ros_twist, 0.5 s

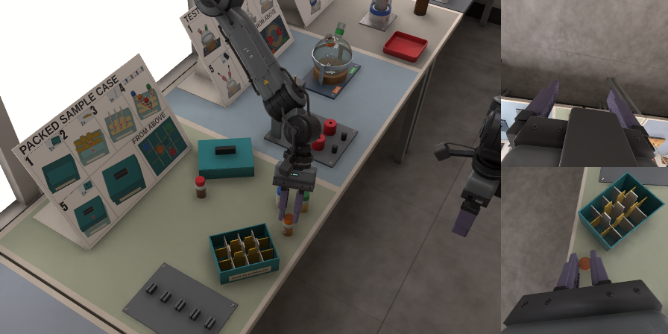R 338 -350 73, 54 -11 -84, -19 -98 0, 23. L 463 -9 261, 0 -1 -100, 86 -51 1, 94. Base. Camera 1166 -409 1112, -69 -3 -73, -4 100 0

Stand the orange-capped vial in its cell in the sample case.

right_twist: {linear: {x: 0.027, y: -0.039, z: 0.144}, angular: {x: 0.00, y: -0.01, z: -0.19}}
right_gripper: {position: 0.013}
left_twist: {linear: {x: 0.000, y: 0.000, z: 0.000}, angular: {x: 0.00, y: 0.00, z: 0.00}}
left_gripper: {position: 0.094}
cmd_vel: {linear: {x: 0.000, y: 0.000}, angular: {z: 0.000}}
